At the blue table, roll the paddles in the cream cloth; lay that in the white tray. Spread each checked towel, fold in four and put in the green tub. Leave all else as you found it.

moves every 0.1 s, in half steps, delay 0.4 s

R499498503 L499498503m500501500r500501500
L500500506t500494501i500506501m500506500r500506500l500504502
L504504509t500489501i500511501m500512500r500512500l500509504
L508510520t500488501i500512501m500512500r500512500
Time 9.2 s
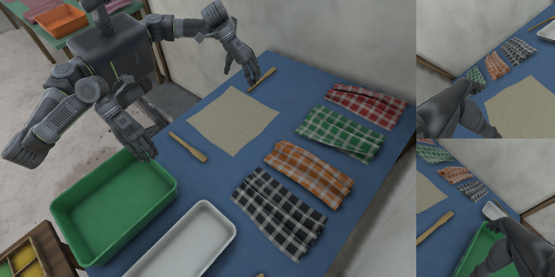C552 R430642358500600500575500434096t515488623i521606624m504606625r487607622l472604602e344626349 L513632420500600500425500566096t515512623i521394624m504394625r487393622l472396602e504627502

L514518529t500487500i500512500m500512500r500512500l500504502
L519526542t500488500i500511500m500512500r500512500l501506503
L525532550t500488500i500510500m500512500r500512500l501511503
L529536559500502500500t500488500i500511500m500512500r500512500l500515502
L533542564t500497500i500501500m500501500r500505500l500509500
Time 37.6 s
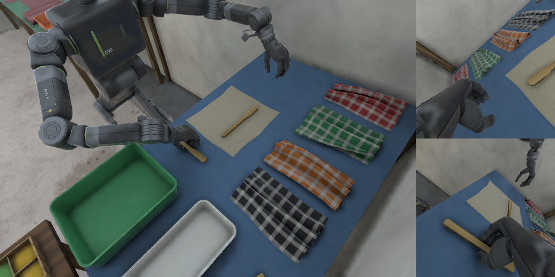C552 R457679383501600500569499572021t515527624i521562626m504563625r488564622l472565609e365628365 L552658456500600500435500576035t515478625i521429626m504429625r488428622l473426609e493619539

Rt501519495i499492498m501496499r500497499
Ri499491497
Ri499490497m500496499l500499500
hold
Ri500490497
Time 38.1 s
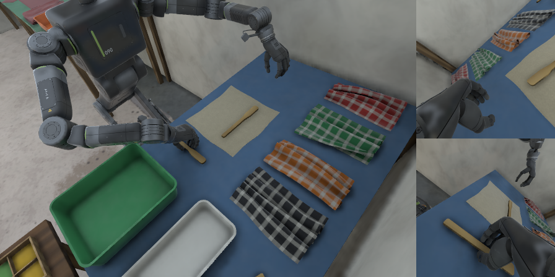C552 R457679383501600500569499572018t516527624i521561625m504561624r487560622l472559609e365628365 L552658456500600500435500576035t515478625i521429626m504429625r488428622l473426609e493619539

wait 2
R498492501
R498482501500502500500
R499470503500504500500
R500462504500506500500
R502464506500506500500
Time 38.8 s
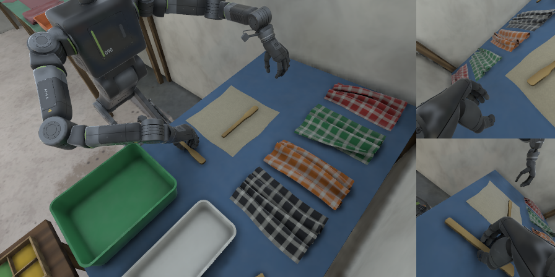C552 R457679383501600500569499572018t516528624i521561626m504561625r487559622l472558609e365628365 L552658456500600500435500576035t515478625i521429626m504429625r488428622l473426609e493619539

R502468506500506500500
R505478507500508500500
R506486510500510500500t499516495
R511492515500514500500
R512492519500518500500
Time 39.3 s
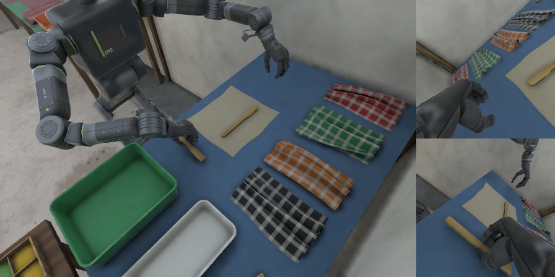C552 R458672384500600500572500569018t515528624i521561626m504561625r487558622l472558609e365625364 L552658456500600500435500576035t515478625i521429626m504429625r488428622l473426609e493619539

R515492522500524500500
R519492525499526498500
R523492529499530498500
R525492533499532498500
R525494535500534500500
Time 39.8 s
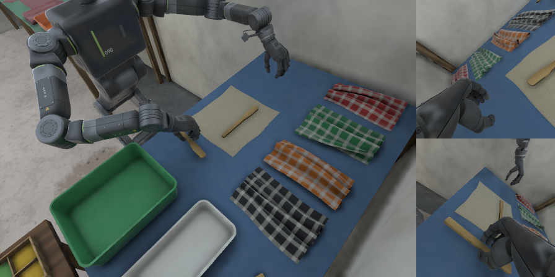C552 R461670388500600500581500559018t515528624i521561626m504561625r487558622l472558609e366625364 L552658456500600500435500576035t515478625i521429626m504429625r488428622l473426609e493619539

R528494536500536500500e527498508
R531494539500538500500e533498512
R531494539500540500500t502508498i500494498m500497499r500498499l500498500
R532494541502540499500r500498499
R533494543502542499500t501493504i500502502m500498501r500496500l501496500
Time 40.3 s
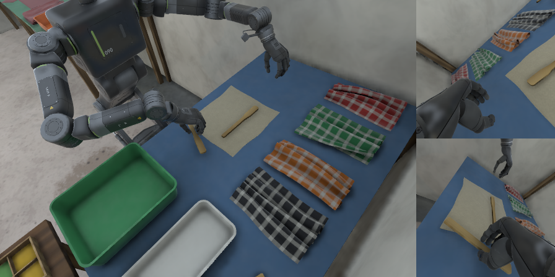C552 R468669396500600500594500535004t514537621i521555624m504559624r487557622l472558609e370625365 L552658456500600500435500576035t515478625i521429626m504429625r488428622l473426609e493619539

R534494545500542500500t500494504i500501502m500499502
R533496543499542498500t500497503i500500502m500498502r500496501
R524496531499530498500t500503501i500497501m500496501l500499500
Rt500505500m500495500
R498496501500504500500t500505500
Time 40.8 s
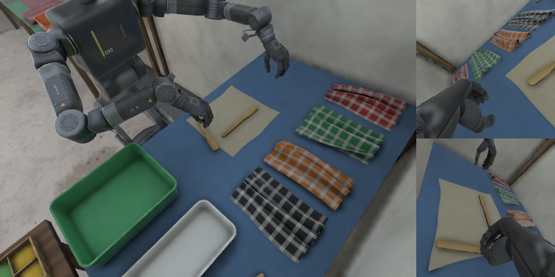C552 R476668406500600501600500502002t515537623i521554625m504556625r487553621l473554609e381627371 L552658456500600500435500576035t515478625i521429626m504429625r488428622l473426609e493619539

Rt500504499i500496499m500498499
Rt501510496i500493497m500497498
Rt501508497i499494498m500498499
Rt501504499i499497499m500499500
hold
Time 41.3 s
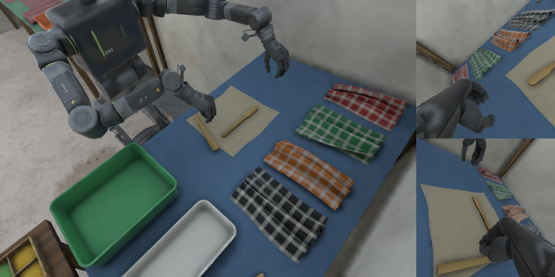C552 R479667410500600500599500488000t515541625i521552626m504550625r487551622l473553609e385628374 L552658456500600500435500576035t515478625i521429626m504429625r488428622l473426609e493619539

Rt500497501i500505501m501497497r500500499
Rt500482503i500518503m501490485r502492491l502497498
Rt499466503i500542502m502489466r503483472l508486485
Rt500462500i496546499m501496458r502488455l509482466
Rt501467496m501504469r501499460l504491460
Rt501478495i496518495l499501469
Rm500503495r500503494
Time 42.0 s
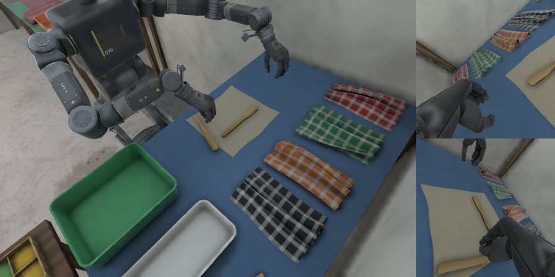C552 R479667410500600500599500488005t515530627i521560628m505542614r489544615l474550607e385628374 L552658456500600500435500576035t515478625i521429626m504429625r488428622l473426609e493619539

hold
Rt500498500i499503499r499502497l500501498
Rl500500499
Rr500501499
Rt500508502i500497501r500500499
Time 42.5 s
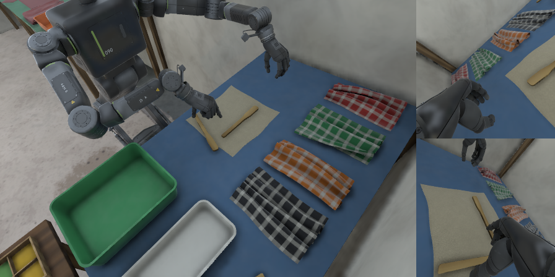C552 R479667410500600500599500488069t515489623i516603625m506543574r491539569l479539561e385628374 L552658456500600500435500576035t515478625i521429626m504429625r488428622l473426609e493619539

R497498499500498500500t500512501i500491501
R496500495500496500500t500513501i500488501
R496502491500492500500t500510498i500488497
R495504489500488500500t500509493i500488490
R494506485500482500500t500512485i500487483
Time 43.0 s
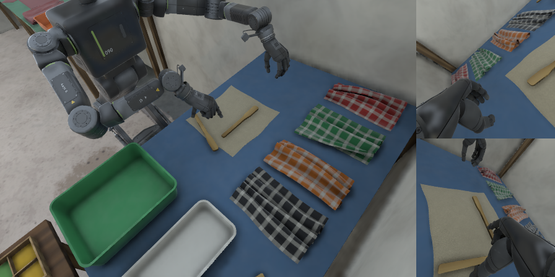C552 R479667410500600500599500488066t515492624i515603625m506544574r490540566l479539560e385628374 L552658456500600500435500576035t515478625i521429626m504429625r488428622l473426609e493619539

R493508483500480500500t501510485i501489486
R494510481499476498500t501509489i502490493
R494510481499476498500t501511495i501491498
R493510479500474500500t500504498i500497499
R492510480500474500500i500499500
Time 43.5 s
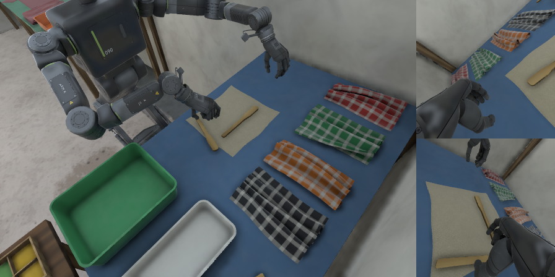C552 R479669407500600500600500498033t516513614i515579611m506544574r490540566l479539560e383628373 L552658456500600500435500576035t515478625i521429626m504429625r488428622l473426609e493619539

R493510479500474500500t500501500i500498500
R492512480500474500500
R494510481502474499500t500504500
R492508482500476500500t500503499i500497499l500500499
R494506485500480500500t500501500i500500501l501500500
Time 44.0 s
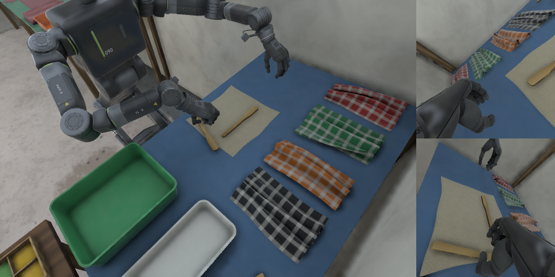C552 R478672402500600500598500519021t517521606i517571607m506544574r490540566l479539560e380627370 L552658456500600500435500576035t515478625i521429626m504429625r488428622l473426609e493619539

R495504487500484500500t500501500i500498500l501500500
R496504491500490500500i500501500l500500501
R495502493500494500500i500501500
R497500497500496500500
R497498499
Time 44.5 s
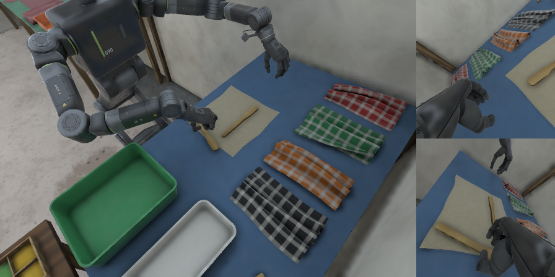C552 R477674398500600500592500538015t517525606i517568608m506544574r490540566l479539559e379627370 L552658456500600500435500576035t515478625i521429626m504429625r488428622l473426609e493619539

hold
hold
R498502501
R498506501
R497514499
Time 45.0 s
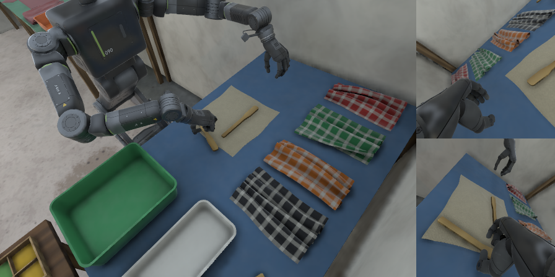C552 R476675397500600500591500542015t517526606i517569608m506544574r490540566l479539560e379627370 L552658456500600500435500576035t515478625i521429626m504429625r488428622l473426609e493619539

R499518498
R499522498500498500500
R500524500
R497524499
R497522499
R499516498
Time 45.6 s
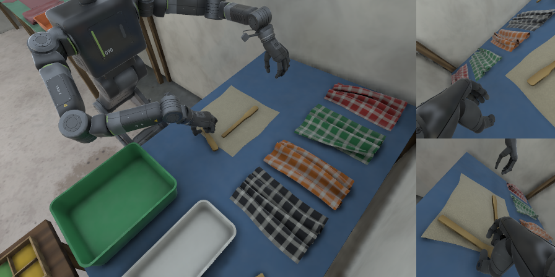C552 R477678397500600500591500542015t517526606i517569608m506544574r490540566l479539560e379629371 L552658456500600500435500576035t515478625i521429626m504429625r488428622l473426609e493619539

R500512500
hold
hold
hold
R496502500t501505501i500496501
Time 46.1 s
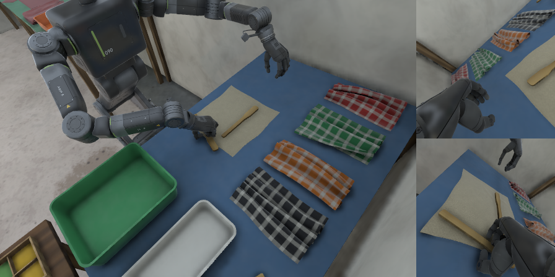C552 R477684397500600500590500543015t517526606i517569608m506544574r490540566l479539560e380631372 L552658456500600500435500576035t515478625i521429626m504429625r488428622l473426609e493619539

hold
Rt501504500i501496500
Rt500498499i500499500
Rt500500498i500497499m500500499r500500499l500500499
Rt500503498i500495498m500500497r500500497l501500497
hold
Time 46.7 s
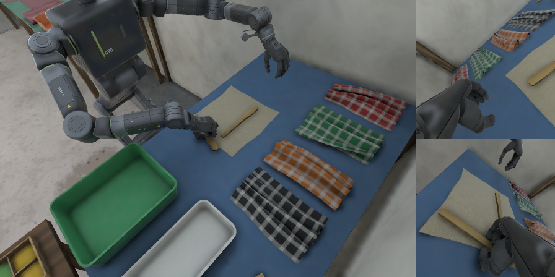C552 R477684397500600500590500543010t517529607i518566608m506544574r490540566l479539560e380631372 L552658457500600500435500576035t515478625i521429626m504429625r488428622l473426609e493619539

Rt500504499m500500497r500500497l501501497
Rm500500497r500500497l501500497
Ri501496499m500500497l501500498
Rm500500497r500500497l500500498
R497502499
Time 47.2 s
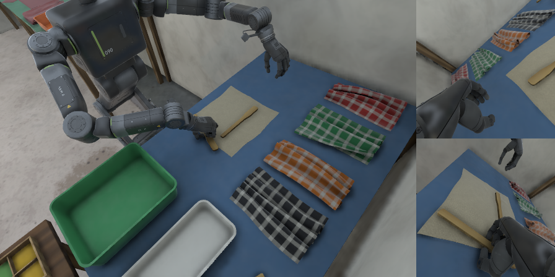C552 R477684397500600500590500543010t517529606i518564607m506544570r490540563l479539557e380631372 L552658456500600500435500576035t515478625i521429626m504429625r488428622l473426609e493619539

Rm500500497r500501497l500500498
hold
Ri500495499m500500497l500501498
hold
Rm500501499r500501499
R497500499
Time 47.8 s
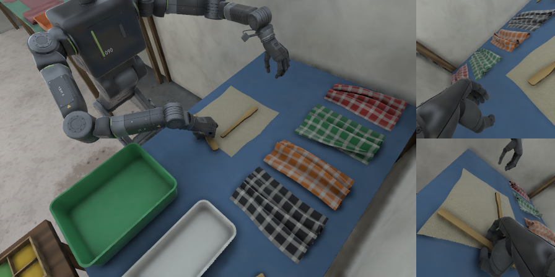C552 R477684397500600500590500543009t517530606i518564607m506544565r490540558l479540553e380631373 L552658456500600500435500576035t515478625i521429626m504429625r488428622l473426609e493619539

R497498499t501504499r499501499l500501499
R497494499e502490495
R496488500
R497482499r500502499
R497476499
R497476499
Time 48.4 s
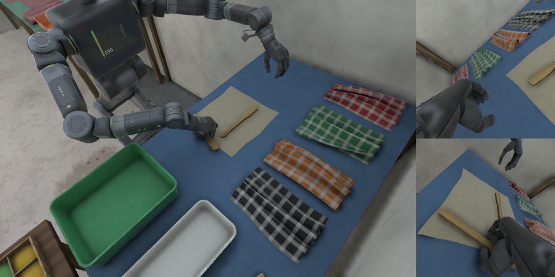C552 R477684397500600500590500543010t518530606i518564607m506545563r490542556l478541551e380631372 L552658456500600500435500576035t515478625i521429626m504429625r488428622l473426609e493620539

R497476499
R498478501
R498478501
R498482501
R497486499
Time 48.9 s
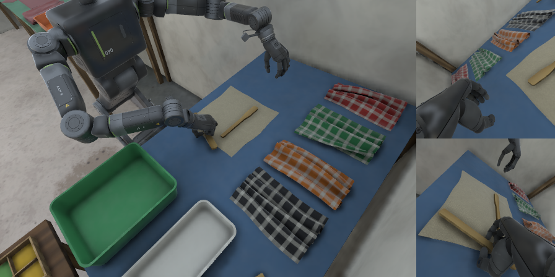C552 R477680397500600500590500543010t518529606i518564608m506545563r490543555l478542551e380629371 L552658456500600500435500576035t515478625i521429626m504429625r488428622l473426609e493620539

hold
hold
R498498501
hold
hold
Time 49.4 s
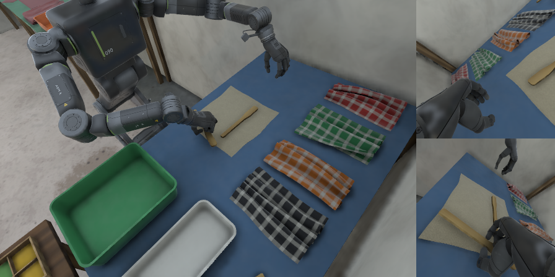C552 R477677396500600500590500543010t518529606i518564608m506545563r490543555l478542551e380627370 L552658456500600500435500576035t515478625i521429626m504429625r488428622l473426609e493620539

hold
R499496503500502500500
R500496506500506500500
R502498510499510498500
R503498512499514498500
R503498514502516499500
R506496515502520499500
R505498517500522500500
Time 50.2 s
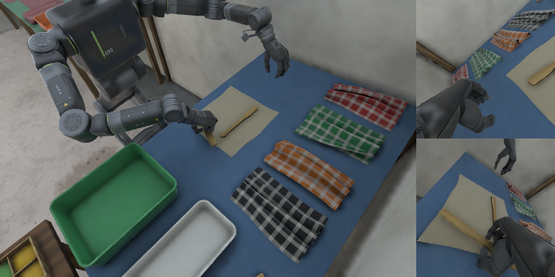C552 R478676397500600500592500540010t518529606i518564608m506545563r490543555l478542551e380627370 L552658456500600500435500576035t515478625i521429626m504429625r488428622l473426609e493620539

R507498521500526500500
R508498520500526500500
R510498524499528498500
R510498524499530498500
R508498525500532500500
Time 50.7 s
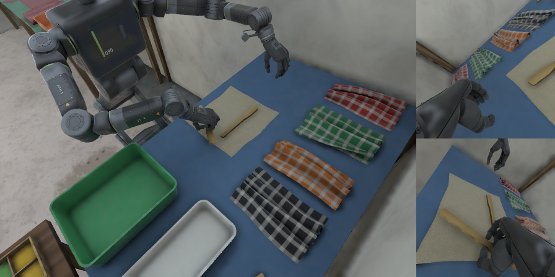C552 R479676401500600500597500524010t518529606i518564608m506545563r490543555l478542551e381628372 L552658456500600500435500576035t515478625i521429626m504429625r488428622l473426609e493620539

R510498524500532500500
R511498526500532500500
R511498528500534500500e529504527
R511496528500534500500
R511496526498534501500
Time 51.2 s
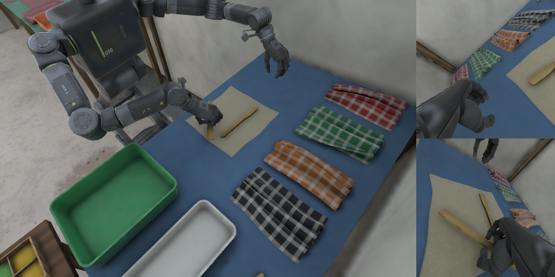C552 R483677407500600500600500498010t518529606i518564608m506545563r490543555l478542551e385631376 L552658456500600500435500576035t515478625i521429626m504429625r488428622l473426609e493620539

R511498528500534500500
R511498526500534500500
R511498526499532498500
R510498524497530499500
R508498525500528500500
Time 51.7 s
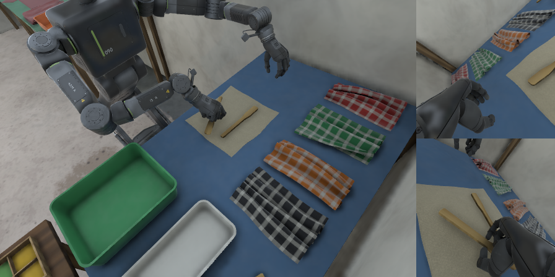C552 R486677414500600500596500470010t518529606i518564608m506545563r490543555l478542551e392633383 L552658456500600500435500576035t515478625i521429626m504429625r488428622l473426609e493619539

R509498522500528500500
R508498520500526500500
R506498519500524500500e530488526
R505496517500522500500e527480519
R505496513500518500500e525478518
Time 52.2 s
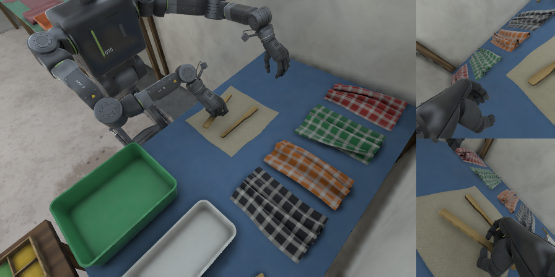C552 R489677420500600500585500447010t518529606i518564608m506545563r490543555l478542551e399635391 L552658456500600500435500576035t515478625i521429626m504429625r488428622l473426609e493619539

R505496513500514500500e520482518
R502498510500512500500e519484514
R500498506500510500500e515486509
R499498503e510486504
Re508490503
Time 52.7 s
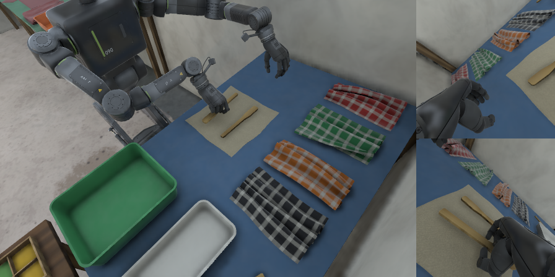C552 R491677424500600500575500433010t518529606i518564608m506545563r490543555l478542551e405631397 L552658456500600500435500576035t515478625i521429626m504429625r488428622l473426609e493619539

hold
hold
hold
B504500500
B515500500
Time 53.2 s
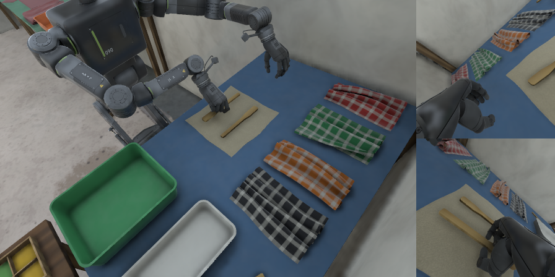C552 R491677425500600500571500430010t518529606i518564608m506545563r490543555l478542551e407629397 L552658456500600500435500576035t515478625i521429626m504429625r488428622l473426609e493620539

B529500500
B542500500
B547500500
B546500500
B535500500
B521500500
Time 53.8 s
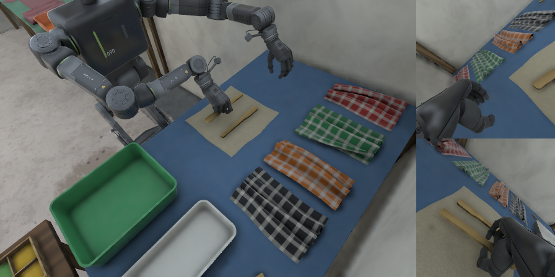C552 R498676419500600500572500430010t518529606i518564608m506545563r490543555l478542551e414629391 L559657451501600500435501576035t515478625i521429626m504429625r488428622l473426609e501620532

hold
hold
R494496502499502498500
hold
hold
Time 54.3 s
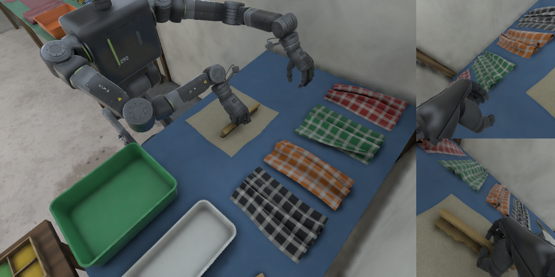C552 R511677407500600500572501430010t518529606i518564608m506545563r490543555l478542551e426629380 L572658439500600500435500576035t515478625i521429626m504428625r488428622l473426609e512619523

hold
hold
hold
hold
hold
